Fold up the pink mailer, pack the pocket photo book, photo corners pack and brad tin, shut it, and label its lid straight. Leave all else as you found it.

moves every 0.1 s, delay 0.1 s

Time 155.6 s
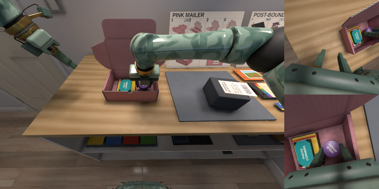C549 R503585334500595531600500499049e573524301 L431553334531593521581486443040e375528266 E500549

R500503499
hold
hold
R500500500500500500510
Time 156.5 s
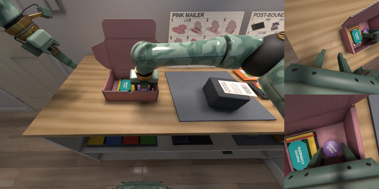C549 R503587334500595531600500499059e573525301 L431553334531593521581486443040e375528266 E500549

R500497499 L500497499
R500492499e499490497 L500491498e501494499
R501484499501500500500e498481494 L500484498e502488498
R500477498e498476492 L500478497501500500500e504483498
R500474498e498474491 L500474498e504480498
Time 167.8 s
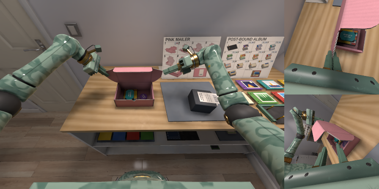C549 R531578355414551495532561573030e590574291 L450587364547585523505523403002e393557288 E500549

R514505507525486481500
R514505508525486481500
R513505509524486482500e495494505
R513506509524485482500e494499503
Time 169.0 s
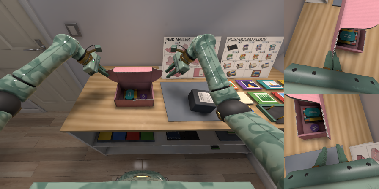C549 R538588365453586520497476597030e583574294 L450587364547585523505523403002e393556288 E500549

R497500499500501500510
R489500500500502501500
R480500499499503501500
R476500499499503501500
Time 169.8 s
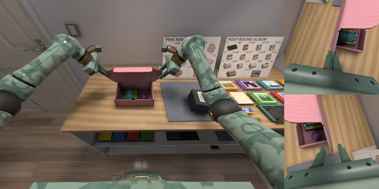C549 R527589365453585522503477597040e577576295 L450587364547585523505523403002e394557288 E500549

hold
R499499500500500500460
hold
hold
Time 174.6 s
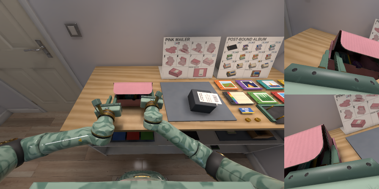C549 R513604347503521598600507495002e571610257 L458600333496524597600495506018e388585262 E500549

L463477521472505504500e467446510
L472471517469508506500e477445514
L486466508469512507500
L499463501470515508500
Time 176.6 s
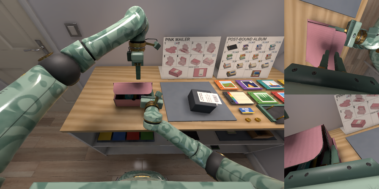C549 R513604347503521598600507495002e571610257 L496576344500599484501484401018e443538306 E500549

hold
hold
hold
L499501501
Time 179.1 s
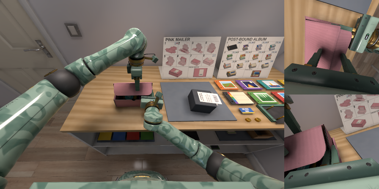C549 R513604347502521598600507496002e571610257 L495590343500600500501500400060e435554305 E500549

L500504503510500500500
hold
hold
hold
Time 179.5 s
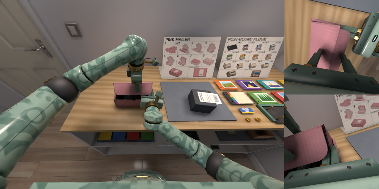C549 R513604347503522598600507496002e571610257 L495591344500599512501512401060e434556304 E500549

R501501500499501500514
hold
hold
R500499500500500500500
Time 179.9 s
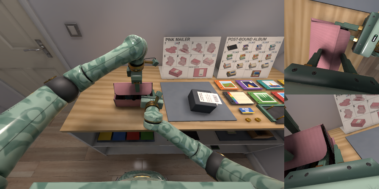C549 R514605347503522597600507495016e571610257 L495591344500599512501512401060e434556304 E500549

R499497493
R499495481
R498494473500499499500
R498493471
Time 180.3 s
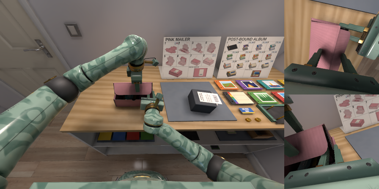C549 R513603340502522597600506496016e571611253 L495591344500599512501512401060e434556304 E500549

R507494477e509503487
R522497488e523498491
R525499498
R514500501
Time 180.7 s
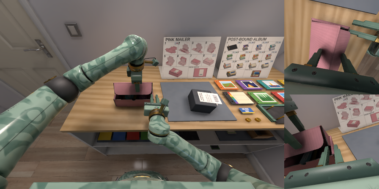C549 R520601334502522597600506496016e578611248 L495591344500599512501512401060e434556304 E500549

hold
hold
hold
R523491502497499501500 L499503502511500501490
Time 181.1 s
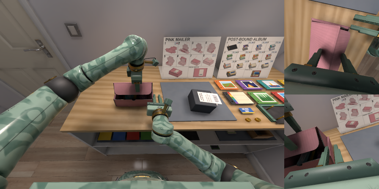C549 R521602335502522597600506496016e579611248 L495591344500599512501512401060e434556304 E500549

R543483505493498503500 L499506503521500501490
R543480509485496508500 L500507502523500500490
R531479514478494512500 L500508501521500500500
R521479516474492514500e502488533 L499511499518500501497
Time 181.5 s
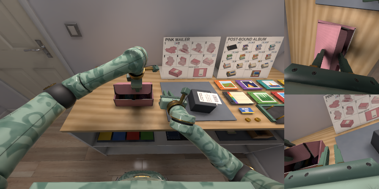C549 R537594339494542591599516500016e589607251 L495594345500591542501542409044e429564301 E500549

R517479516472491515500e500483543 L500514496517500501500
R515479515471490515500e503475549 L500516495516500500500
R514478514471490516500e510466549 L500517496515501500500
R510482509479493511500e511471534 L500512496501501500500
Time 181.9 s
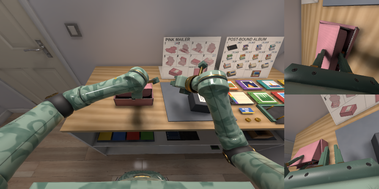C549 R544585346470571564592538501016e591597270 L495600343500578562501562422042e425572297 E500549

R504491503491497505500 L500506495482500500500
L500503494471500500500
L500502494468500500500
L501503495469500500500
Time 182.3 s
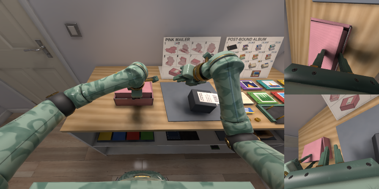C549 R545582347465574557591542501016e592593274 L495602341499595532501532405041e429567300 E500549

L501503496470500499503e519486508
L500504497473500499500
L500506498478500500500
L500507499487500500500
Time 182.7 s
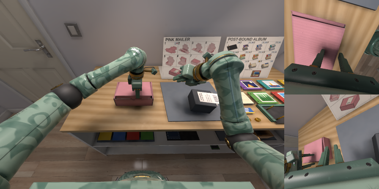C549 R545582347465574557591542501016e592593274 L495604340500600492501492400044e437561302 E500549

L500509499
L500508499
hold
hold
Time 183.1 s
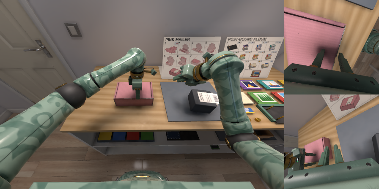C549 R545582347465574557591542501016e592593274 L495606340500599488501488401044e438562302 E500549

L488482497501496499500
L475465495503491497500
L460466492505486495500
L451477490506482494500e438496487
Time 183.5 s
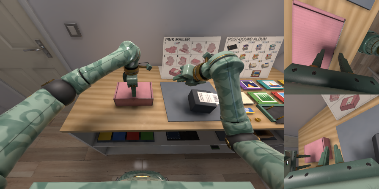C549 R545582347465574557591542501016e592593274 L485596338505600493513493401044e424557302 E500549

L446482490506480494500e438500479
L445483490506480494500e440498474
L445482489506480494500e442496469
L444482489506480494500e446495464
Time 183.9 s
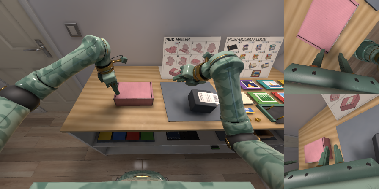C549 R545582346465574557591542501016e592593274 L462588333515599506541500409044e397557291 E500549

L444483490506480494500e451494460
R500500499 L445483490506480494500e455492457
L444482489506480494500e458490453
L447483490506481495500
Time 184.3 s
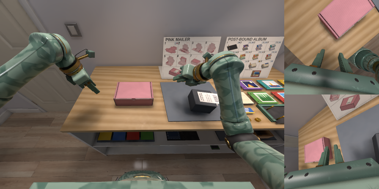C549 R545582346465574557591542501016e592593274 L438581329520596521566503425044e377554272 E500549

L467490494504488497500
L489496498
L499499500
hold
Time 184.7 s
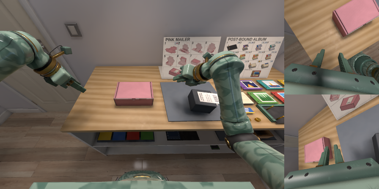C549 R545583346465574557591542501016e592593274 L430579328520594526574503432044e372552264 E500549

hold
hold
hold
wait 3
B500496500
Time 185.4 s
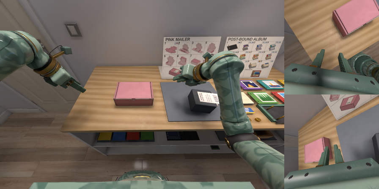C549 R545582346465574557591542501016e592593274 L430579328520594526574503432044e372552264 E500549

B500489500
L502499499 B500481500
B499474500
B499466500
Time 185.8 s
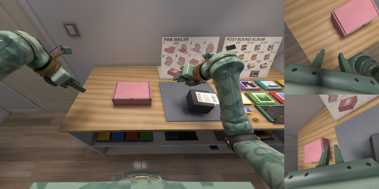C549 R545582346465574557591542501016e594593274 L430579328520594526573503432044e374551264 E500549

B499460500
B499454500
B499449499
B499444499
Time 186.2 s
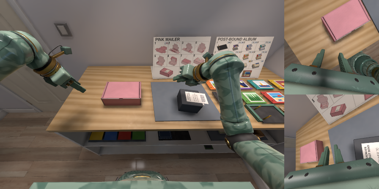C549 R545582346465574557591542501016e596593274 L430579328520594526574503432044e375552264 E500549

B499442500
B499439500
B499437500
B499439500
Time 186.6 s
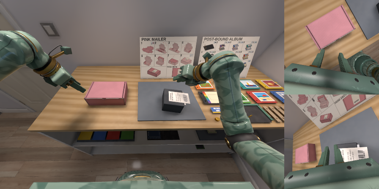C549 R545582346465574557591542501016e596593274 L430579328520594526573503432044e375552264 E500549

B499438500
B499441499
B499443500
B499447500
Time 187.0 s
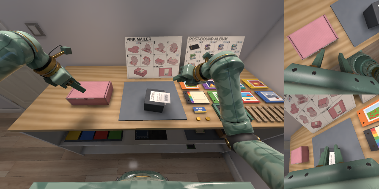C549 R545582346465574557591542501016e595593274 L430579328520594526573503432044e375552264 E500549

B499453500
B499458500
B500464499
B500471499
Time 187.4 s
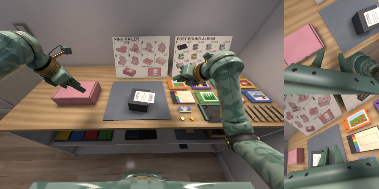C549 R545582346465574557591542501016e594593274 L430579328520594526574503432044e373552264 E500549

B499478500
B499486500
hold
hold
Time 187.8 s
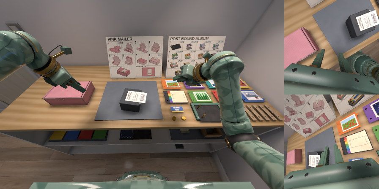C549 R545582346465574557591542501016e592593274 L430578328520594526574503432044e372552264 E500549

hold
hold
hold
R488499500496489509514
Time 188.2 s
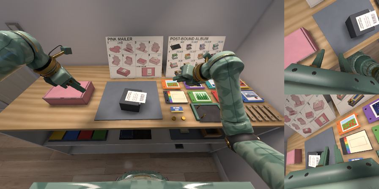C549 R545582346465574557591542501016e592593274 L430579328520594526574503432044e372552264 E500549

R475497499493479519500
R471496499491475523500e488500507
R472497498491474523500e485499510
R473498498492475523500e484498511
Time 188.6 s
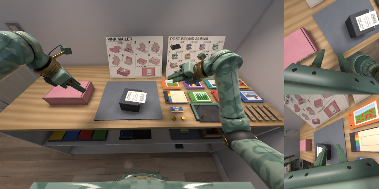C549 R535582346433566534573565519030e588593277 L430579328520594526574503432044e372552264 E500549

R474500497491475523500e483496513
R475503497491475523500e481494516
R476507497491475522500e479491518
R477514497492477521500
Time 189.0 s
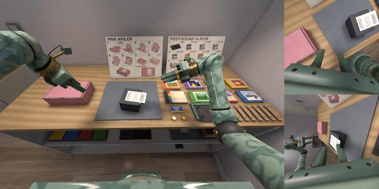C549 R524582345408539496536588529030e580590284 L430579328520594526574503432044e372551264 E500549

R477522496492478520500
R480535496494485514500
R484547496497493506500
R491537496499498501500
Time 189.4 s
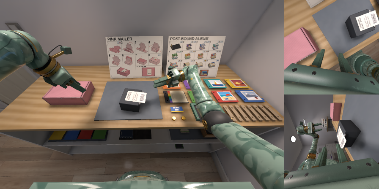C549 R515595343406513467505596526030e570585290 L430578328520594526574503432044e372551264 E500549

R497515498
hold
hold
hold
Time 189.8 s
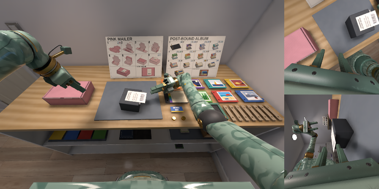C549 R513601343407513466504597526030e568585290 L430578328520594526574503432044e372551264 E500549

hold
hold
R501500500
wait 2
R493506498
